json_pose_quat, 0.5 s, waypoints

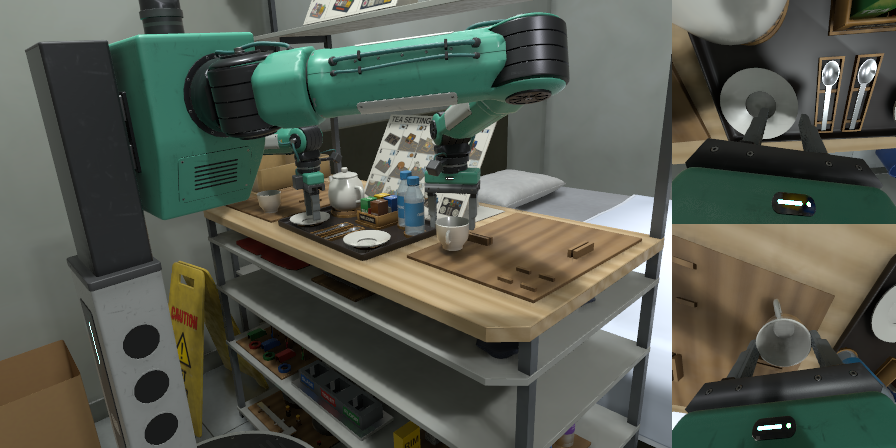R 521 -283 79, 0 0 -100, -44 90 0, 74. L 438 134 46, 0 0 -100, -29 -96 0, 46. Base. Camera -306 -942 427, 58 76 -30, 78 -63 -8
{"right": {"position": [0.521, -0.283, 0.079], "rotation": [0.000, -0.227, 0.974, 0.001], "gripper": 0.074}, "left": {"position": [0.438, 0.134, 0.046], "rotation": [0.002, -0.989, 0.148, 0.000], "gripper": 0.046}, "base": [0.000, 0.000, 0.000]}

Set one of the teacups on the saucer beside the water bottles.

{"right": {"position": [0.495, -0.221, 0.101], "rotation": [0.001, -0.388, 0.922, -0.001], "gripper": 0.064}, "left": {"position": [0.439, 0.222, 0.091], "rotation": [0.002, -1.000, -0.019, 0.001], "gripper": 0.082}, "base": [0.000, 0.000, -0.001]}
